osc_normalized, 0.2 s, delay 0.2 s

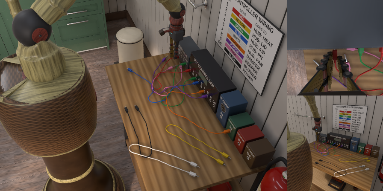R 694 280 59, 0 -1 -100, 2 -100 1, 12. Base. Camera 160 -952 1088, 19 68 -71, 96 -29 -3

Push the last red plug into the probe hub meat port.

[0.029, -0.002, 0.001, 0.000, 0.000, 0.000, 1.00, 0.000, 0.000, 0.000]
